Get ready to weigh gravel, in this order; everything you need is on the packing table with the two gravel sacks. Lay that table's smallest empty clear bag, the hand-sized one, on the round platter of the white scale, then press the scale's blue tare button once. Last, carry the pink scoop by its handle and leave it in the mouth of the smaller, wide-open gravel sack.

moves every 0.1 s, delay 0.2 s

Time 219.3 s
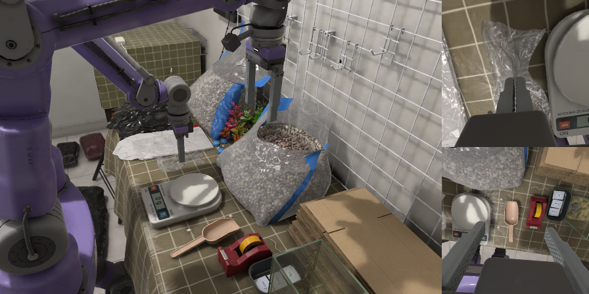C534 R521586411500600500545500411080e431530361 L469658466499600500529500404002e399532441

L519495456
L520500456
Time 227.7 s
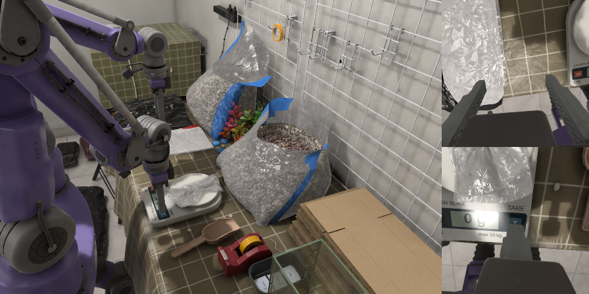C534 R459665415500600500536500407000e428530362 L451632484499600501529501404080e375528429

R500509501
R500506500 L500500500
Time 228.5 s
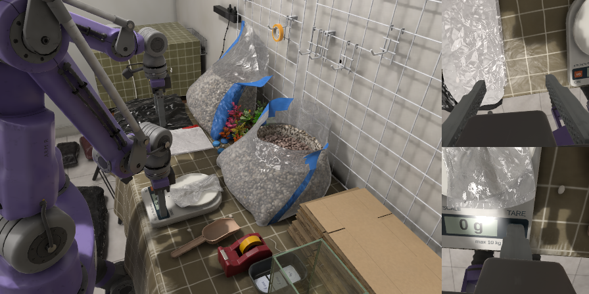C534 R460669415500600500536500407000e431531367 L451632484499600501529501404080e375528429

R500495500
R500488500
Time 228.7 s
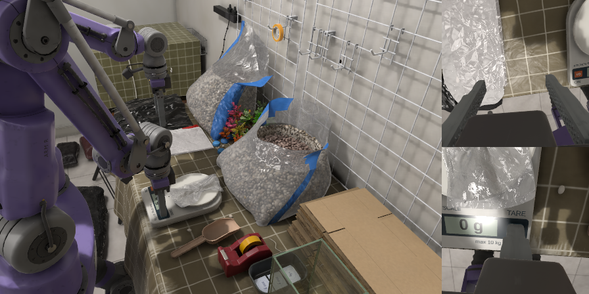C534 R460669415500600500536500407000e431531366 L451633484499600500529501404080e375528429

R500482500
R499488499
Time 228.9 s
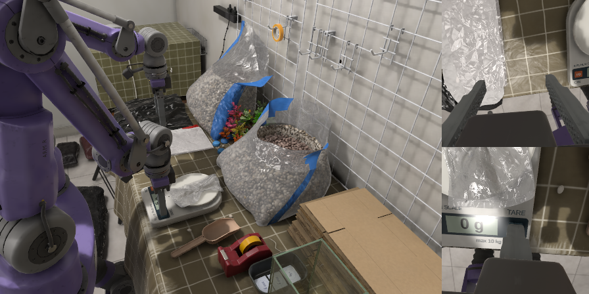C534 R460666415500600500536500407000e429530363 L452632484499600500529501404080e375528429

hold
hold
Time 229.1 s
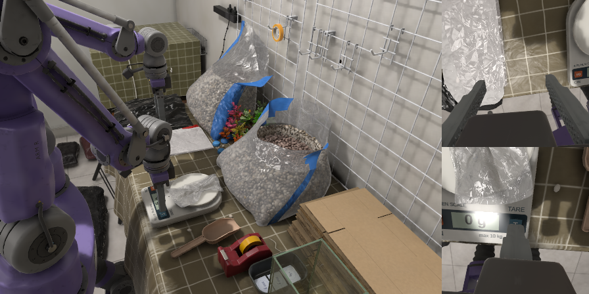C534 R459664415500600500536500407000e427530360 L451632484499600501529501404080e375528429

R501500501
R501500500500500500540
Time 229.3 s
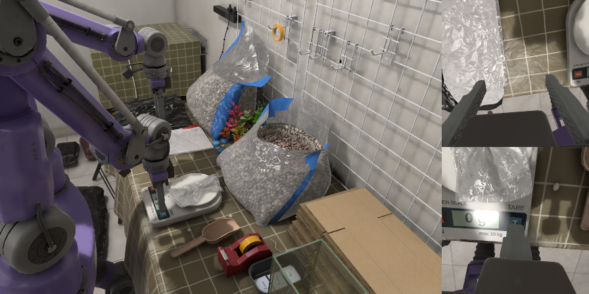C534 R460664415500600500536500407000e427530360 L451632484499600500529501404080e375528429

R503500496500499500540
R508501491500498500540
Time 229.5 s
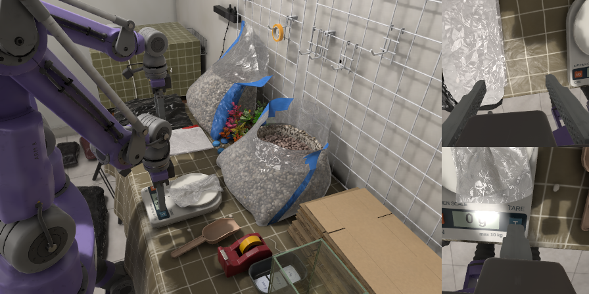C534 R460664415500600500536500407000e427530360 L451632484499600501529501404080e375528429

R516501483500497500539
R522502476500496500500
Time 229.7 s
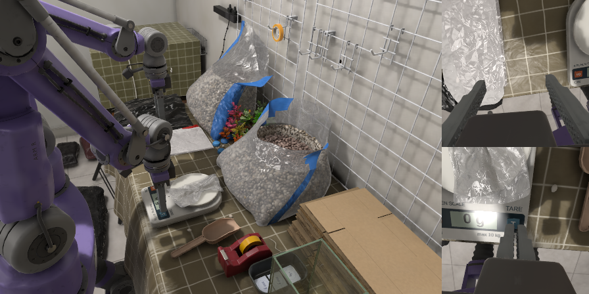C534 R461664413500600500538500407017e427530360 L451632484499600501529501404080e375528429

R527503470500494500500
R530505466500494499500
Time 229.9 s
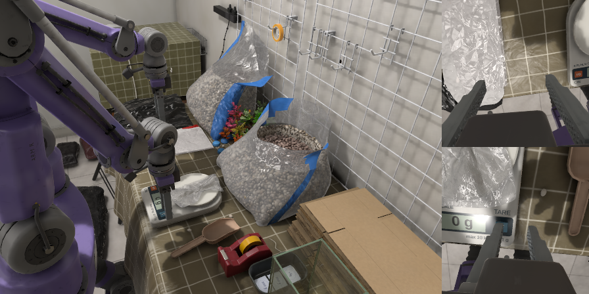C534 R466664408499600500540500409042e426529359 L451632484499600500529501404080e375528429

R529507468500494499500
R525507473499495500500
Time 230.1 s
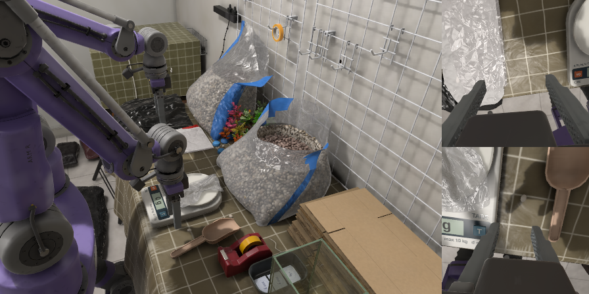C534 R473665401500600501545501411042e427529359 L451632484500600500529501404080e375528429

R518506481499497500500
R510504488500498499500
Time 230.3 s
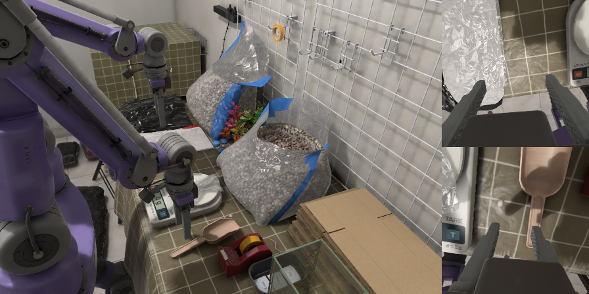C534 R479667394499600500549501413042e429530360 L451632484500600500529501404080e375528429

R504502494
hold
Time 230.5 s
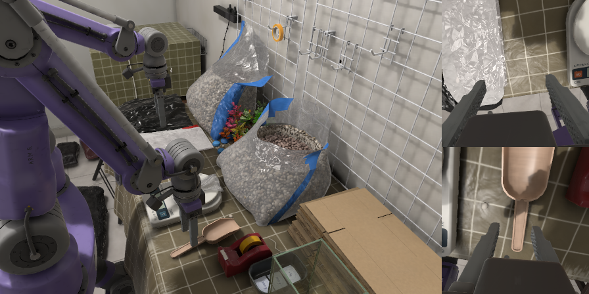C534 R481668392500600501550501413042e431530361 L452632484499600500529501404080e375528429

R501500500499500500500
hold
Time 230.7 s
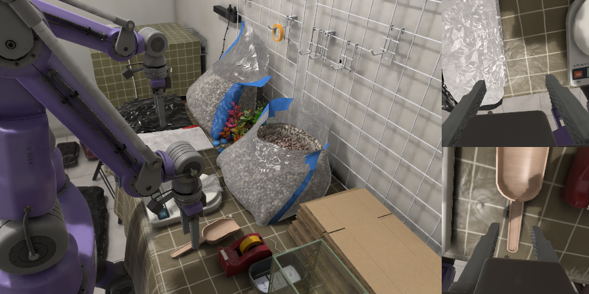C534 R481668391500600501550500413042e431530361 L451632484499600501529501404080e375528429

R500501500
R500505501
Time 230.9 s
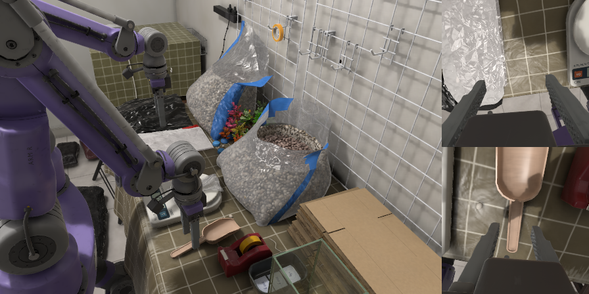C534 R481668391500600500550500413042e431530361 L452632484499600501529501404080e375528429

R500509501
R501514501
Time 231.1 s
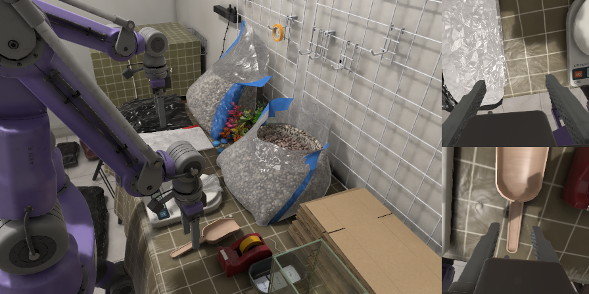C534 R481669392500600500550500413042e432531362 L451632484499600501529501404080e375528429

R501517501
R501515501500501500500
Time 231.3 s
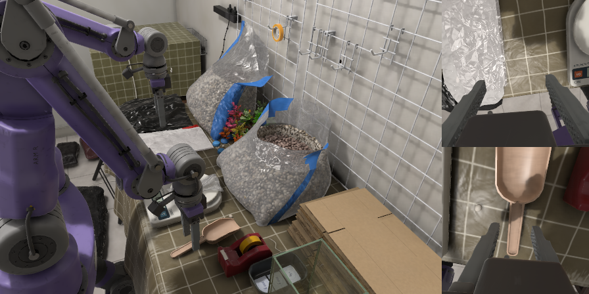C534 R481672392500600500550500413042e436532364 L451632484499600501529501404080e375528429

R500511501
hold
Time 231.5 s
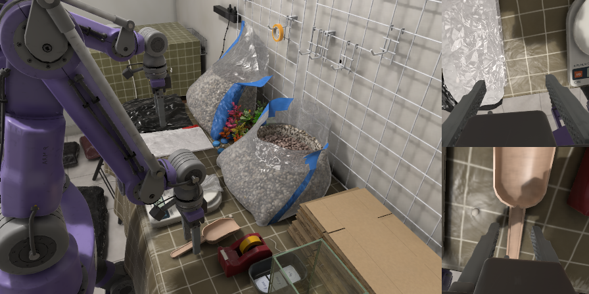C534 R481675392500600500549500413042e440534367 L452632484499600501529501404080e375528429

R500502500
hold
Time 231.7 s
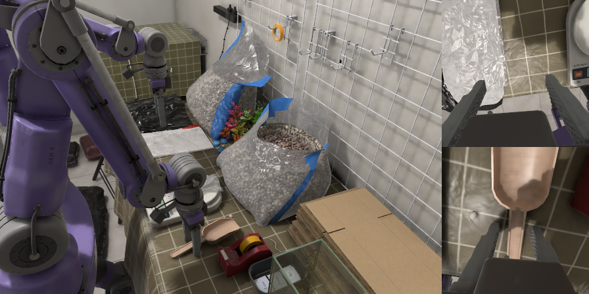C534 R481677392500600500549500413042e442534368 L451632484499600501529501404080e375528429

R500500500500500500472
hold
hold
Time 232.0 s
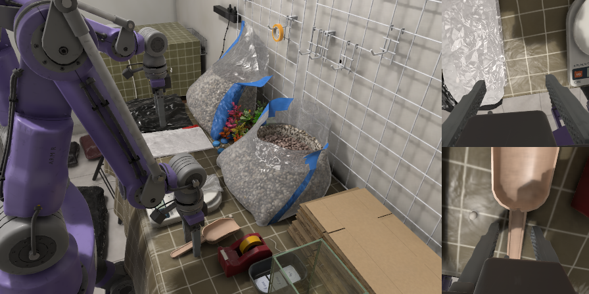C534 R481677392500600500549500413042e442534368 L451632484499600501529501404080e375528429

hold
hold
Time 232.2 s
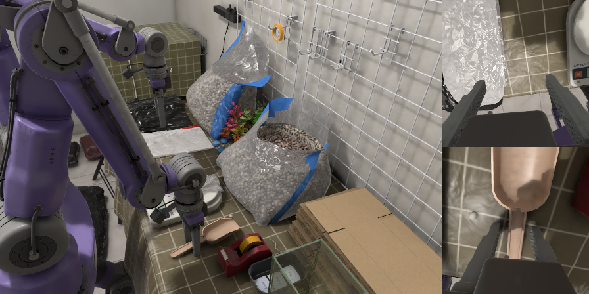C534 R481677392500600500549500413025e442534368 L451632484499600501529501404080e375528429

hold
R500500500500500500494
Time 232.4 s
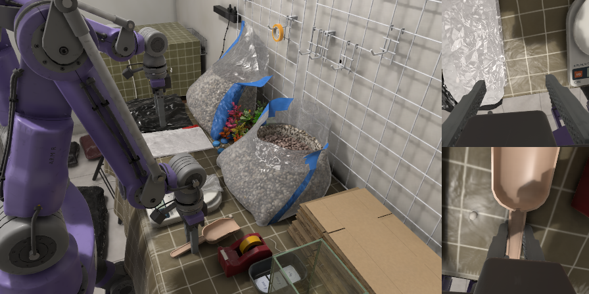C534 R481677392500600500549500413018e442534368 L451632484499600501529501404080e375528429

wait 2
R500494500
R501486500
R502474502
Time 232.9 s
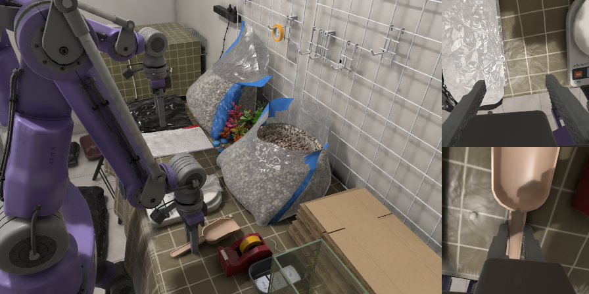C534 R481676392500600500549500413018e441534367 L452632484499600500529501404080e375528429

R505464506500498500500
R510458512501495499500
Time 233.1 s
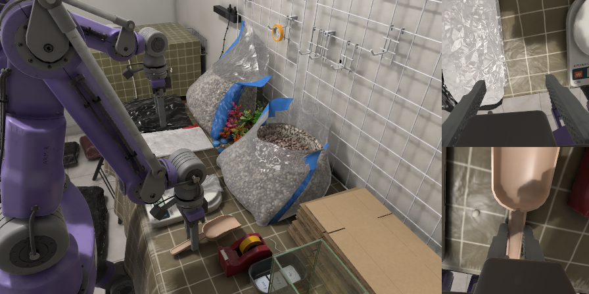C534 R482670392500600500549500413018e435531363 L452632484499600500529501404080e375528429

R516456517502492499500
R520456520502491499500
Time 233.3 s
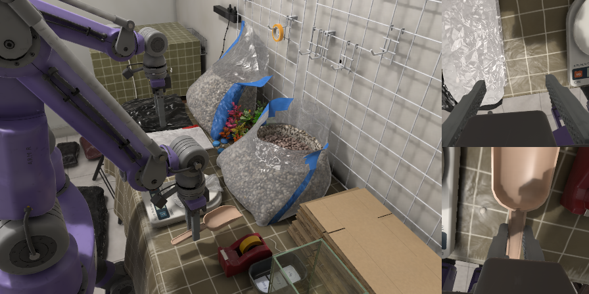C534 R484661395500600500552500415018e426529358 L451632484499600501529501404080e375528429

R521457522501491499500
R522459524501490499500
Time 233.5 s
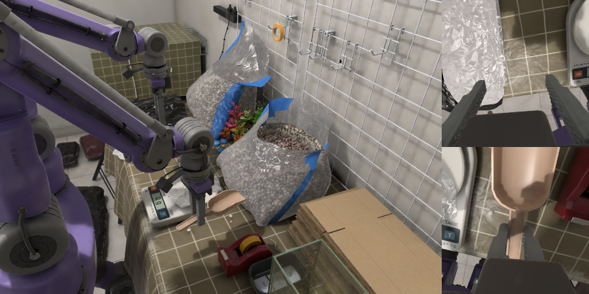C534 R489649400501600502559501419018e421529355 L451632484499600501529501404080e375528429

R523460525502490499500
R526463527502490499500
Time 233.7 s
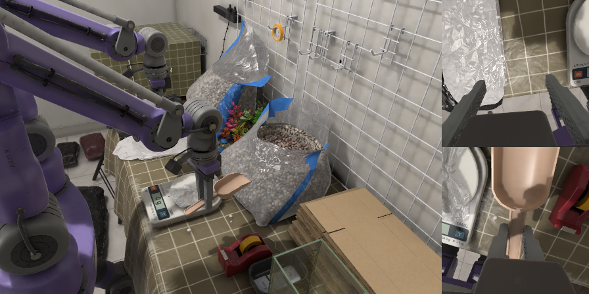C534 R492642404501600502564501423018e419528353 L451632484499600501529501404080e375528429

R528468530502490499500
R530474533502489498500
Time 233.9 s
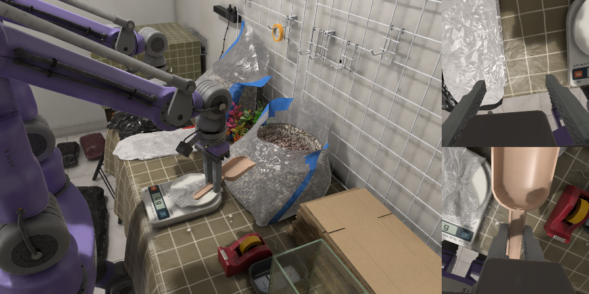C534 R498634410501600503569501428018e421529354 L451632484499600501529501404080e375528429

R533479535502487498500
R534485537502486498500
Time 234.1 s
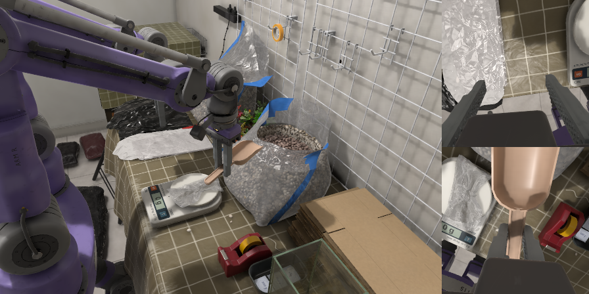C534 R504628417502600505575502434018e425529357 L451632484499600501529501404080e375528429

R535491537502487499500
R536497538502487499500
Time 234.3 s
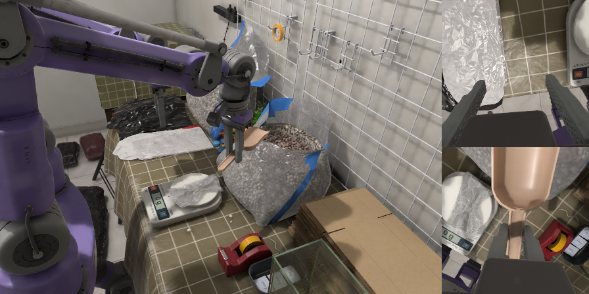C534 R512624425502600506582502442018e431531362 L451632484499600501529501404080e375528429

R536500538502487498500
R535501538502487498500
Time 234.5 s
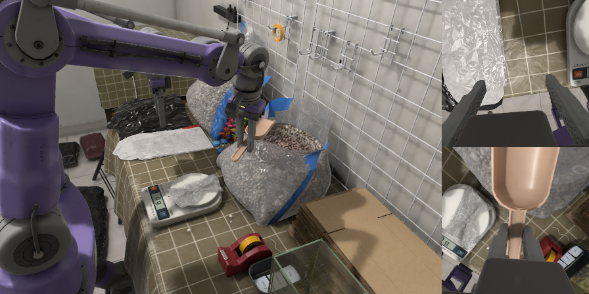C534 R520623433502600507587502451018e439533368 L451632484499600501529501404080e375528429

R535501538503488498500
R536501538503488499500
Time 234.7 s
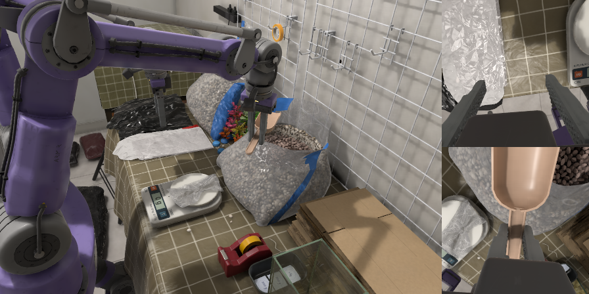C534 R530624443502600509592501462018e446537374 L451632484499600501529501404080e375528429

R536501538502487499500
R533501535502488498500
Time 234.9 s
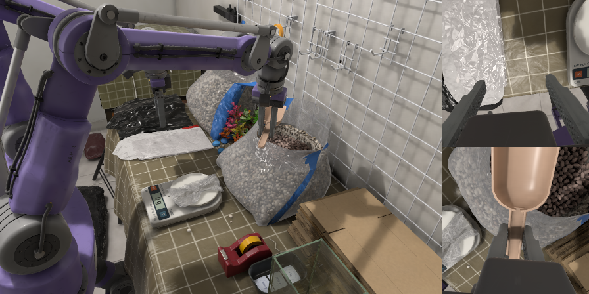C534 R538624452502599511596502471018e453543380 L451632484500600501529501404080e375528429

R529501531502490498500
R520500522502493499500
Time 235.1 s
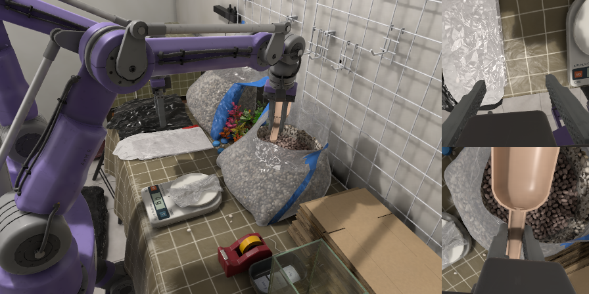C534 R543624457502599512597501477018e460550386 L452632484499600501529501404080e375528429

R512500514501496499500
R506500506
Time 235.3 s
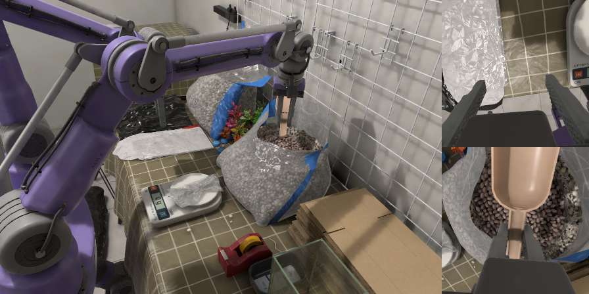C534 R548624463502599514599501484018e465556390 L452632484499600501529501404080e375528429

R502500502500499500500
R500500500
